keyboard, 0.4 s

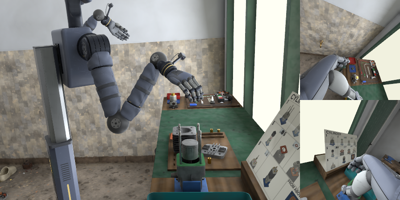R 157 270 1000, 38 91 -16, 41 -32 -85, 50, tips 15 14 125, 21 79 125, 4 79 125, -13 80 122, -28 82 109. L -158 22 1870, 82 54 -17, 1 -32 -95, 96, tips 15 12 123, 21 -106 124, 4 -106 125, -13 -107 122, -28 -104 102. Base. Camera 576, -2 26 97, 100 7 0

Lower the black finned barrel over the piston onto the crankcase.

R> d19 f13 w40 q16 j3
